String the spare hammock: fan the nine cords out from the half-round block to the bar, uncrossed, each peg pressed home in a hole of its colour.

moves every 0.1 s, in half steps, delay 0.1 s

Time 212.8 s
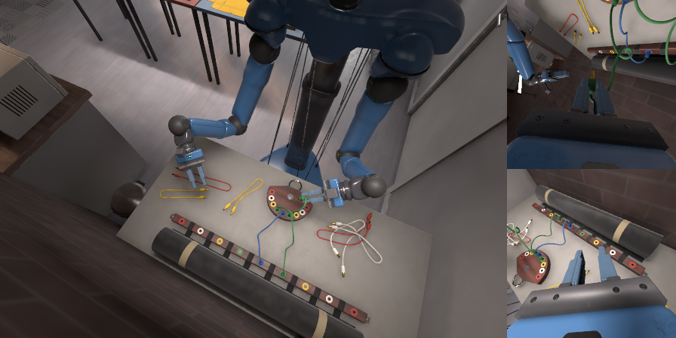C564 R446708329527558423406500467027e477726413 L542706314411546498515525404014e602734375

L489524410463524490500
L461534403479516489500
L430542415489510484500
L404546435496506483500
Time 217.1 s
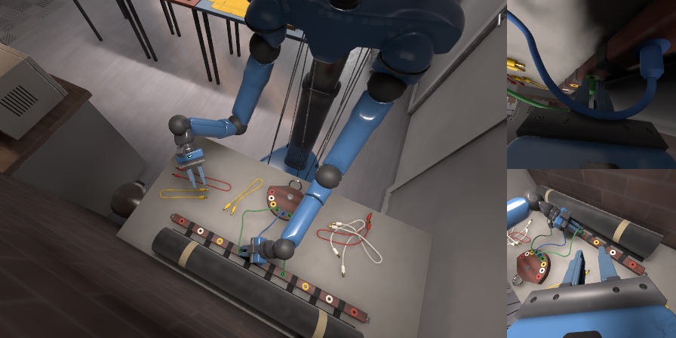C564 R446708330527558423406500467027e477726413 L482762276429570505492499400014e568708338

L502534501501488492500
L504534502501476492500
L504530502501498494500
L502520501500516496500
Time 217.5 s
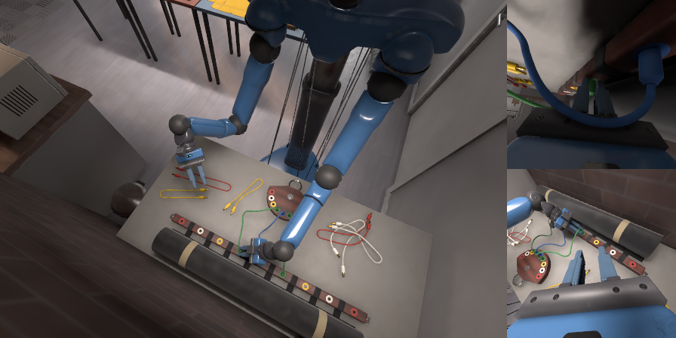C564 R446708330527558423406500467027e477726413 L482764276429571504493500400014e567708338

L502510501501510498500
L502502501500498500500
hold
hold
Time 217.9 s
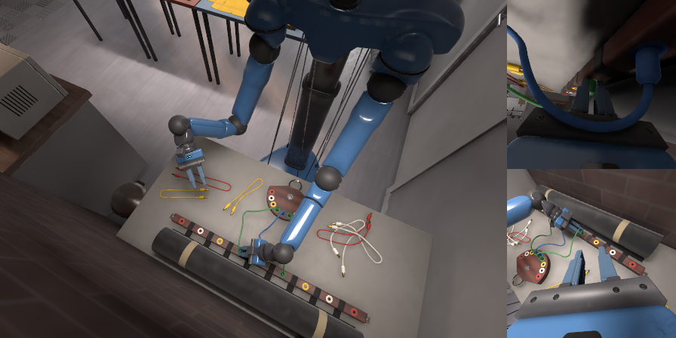C564 R446708329527558423406500467027e477726413 L482764276430571509488500401014e567706336

hold
hold
L502498501
L502496501
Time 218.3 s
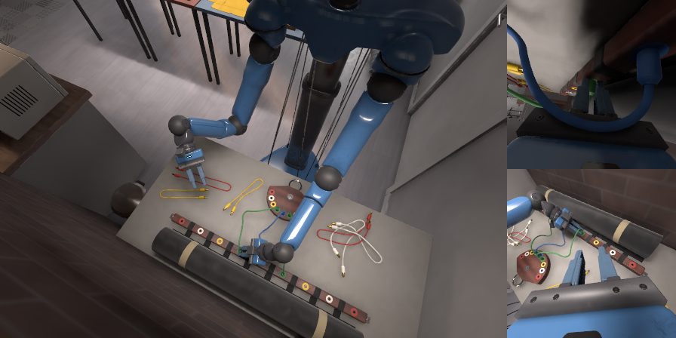C564 R446708329527558423406500467027e477726413 L482764276430570508489500401014e567706336

L502494501
hold
hold
L502494501500500500513
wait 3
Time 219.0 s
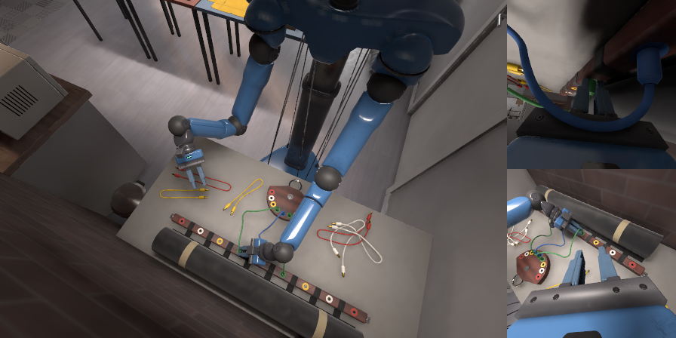C564 R446708329527558423406500467027e477726413 L482764276430571508489500401014e567707337

hold
hold
L509494499
L520484498
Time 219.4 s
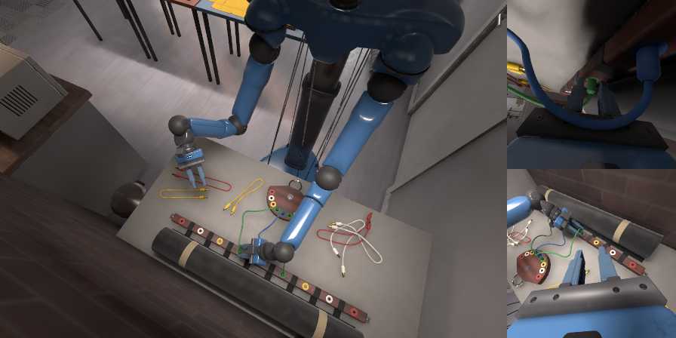C564 R446708330527558423406500467027e477726413 L482763276430571508489500401027e567707337

L537468496
L557452494
L553444488490500502500
L527446479472500503500
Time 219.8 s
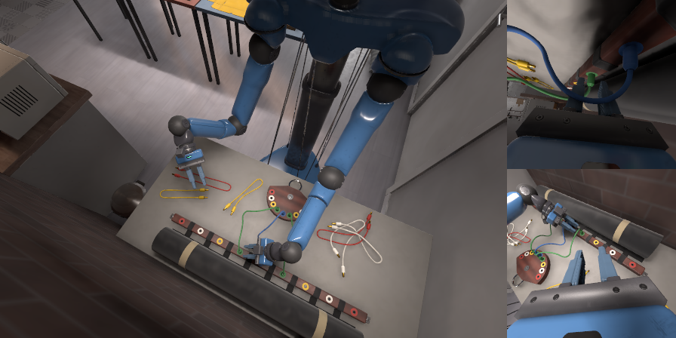C564 R446708329527558423406500467027e477726413 L490757275430571508489500401027e573712339

L492454479457502503500
L461462490447508501500
L444468500442510499500
L440468509442512497500
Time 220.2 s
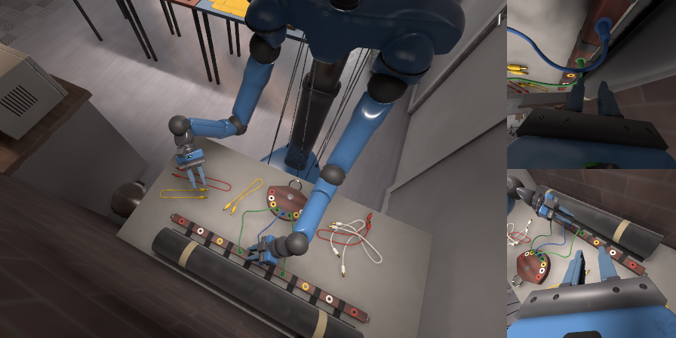C564 R446708329527558423406500467027e477726413 L490747272428569489487470405027e575717345

L441466516442514497500
L444466519443514495500
L447470527443516491500
L447474536444518489500
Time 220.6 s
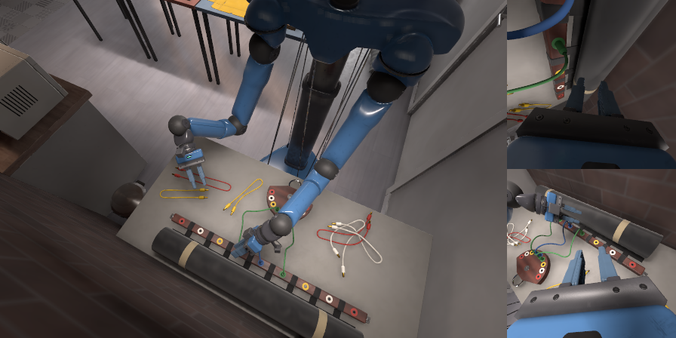C564 R446708329527558423406500467027e477726413 L476739275428561467476434429027e570719353

L448478545447520486500
L453486554450522480500
L459496561452524475500
L463506565454524471500
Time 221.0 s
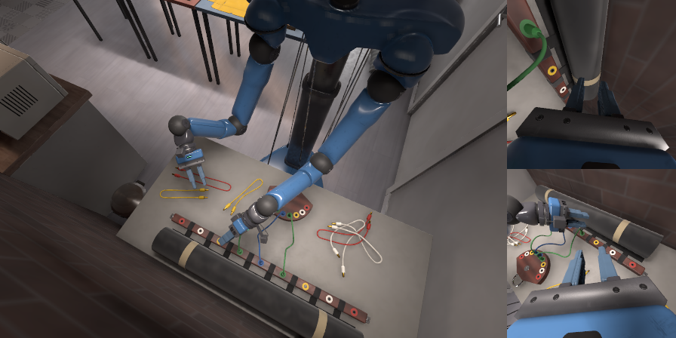C564 R446708329527558423406500467027e477726413 L465735284429553455459416466027e567721361

L473516569457524468500
L483526571461522464500
L492534569465522461500
L500540565466522457500
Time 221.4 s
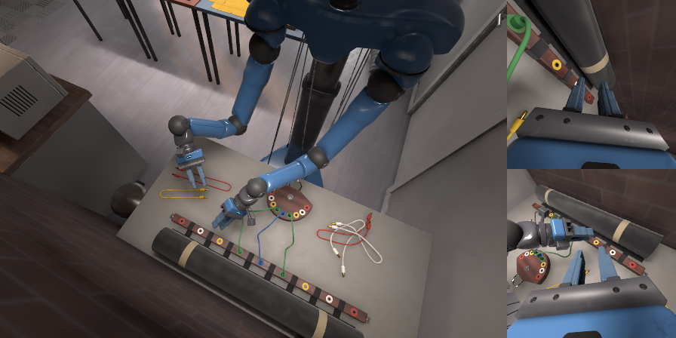C564 R446708329527558423406500467027e477726413 L459738299433554449435424503027e566723369

L512548564470520454500
L521550561470518452500
L530550557474516450500
L539552552476514448500
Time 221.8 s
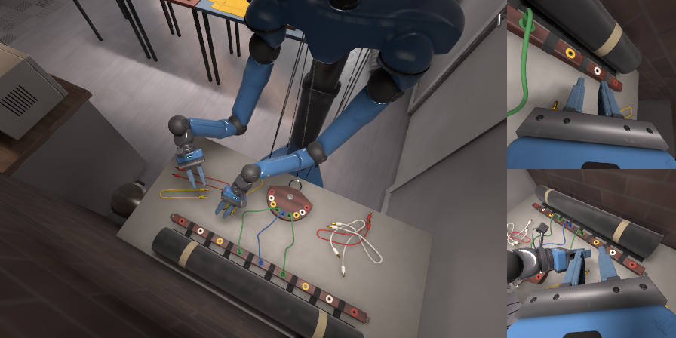C564 R446708329527558423406500467027e477726413 L461748313445563445417454531027e566725376

L543548542479512454500
L541540531482508462500
L533530519489504471500
L519526511496502483500
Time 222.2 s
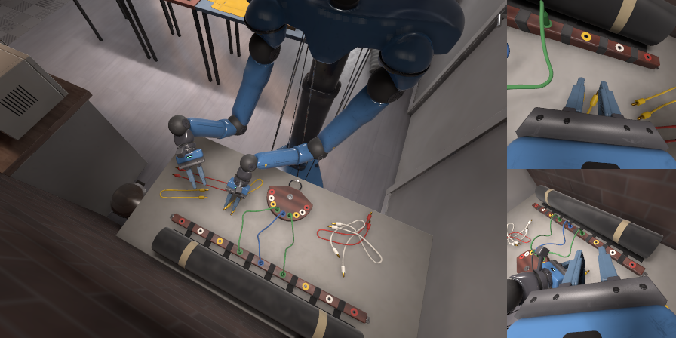C564 R446708329527558423406500467027e477726413 L470759323463569437410491543027e568727381

L511520505499500491500
L506510502
L502504501
hold
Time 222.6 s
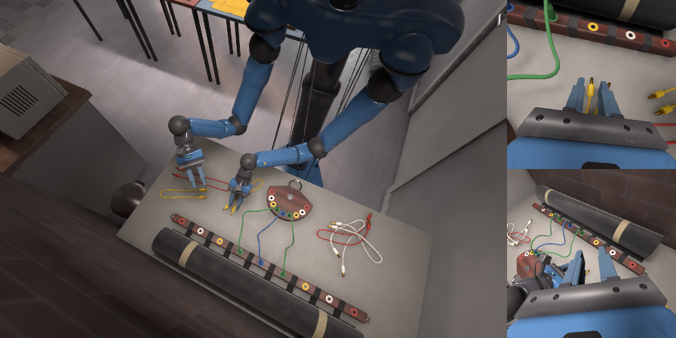C564 R446708329527558423406500467027e477726413 L473763324469570436410500544027e568727382

hold
hold
L501516498500496500500
L501534498502492501500
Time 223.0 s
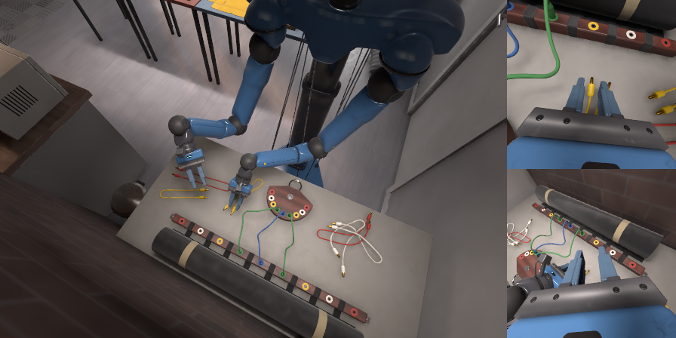C564 R446708329527558423406500467027e477726413 L473763324469570436410500544027e568727382

L498536499502494501500
L497528501500498500500
L500518500
L502510501
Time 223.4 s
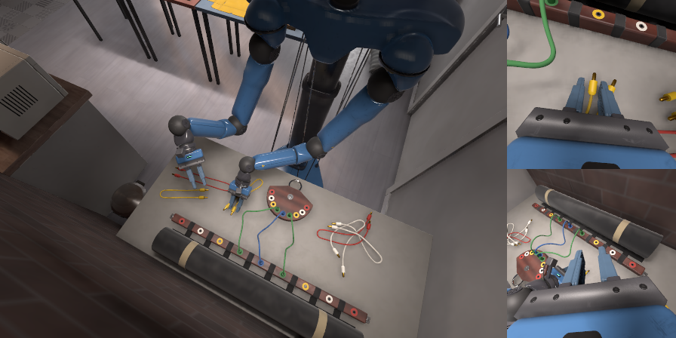C564 R446708329527558423406500467027e477726413 L473771324472571436408500540027e567727382

L502506501
hold
hold
L500500500500500500473
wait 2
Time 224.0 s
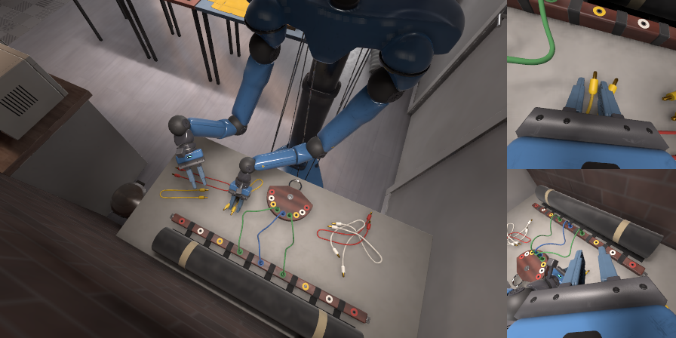C564 R446708329527558423406500467027e477726413 L473772324471571435408500540027e567727382

hold
hold
hold
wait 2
L493476497499500506500
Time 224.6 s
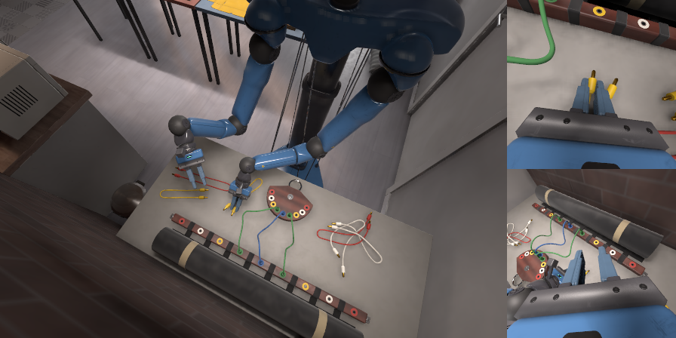C564 R446708329527558423406500467027e477726413 L473772324471571435408500540014e567727382

L486452496500496515500
L486442496503488528500
L491440496508480538500
L499440497511472544500
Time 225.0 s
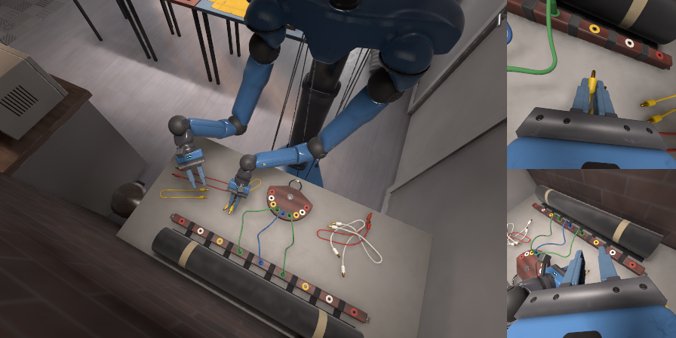C564 R446708329527558423406500467027e477726413 L471762323465567435407485534014e568727382

L504444500515470546500
L509450499519470547500
L513454499521470546500
L517458501521470546500
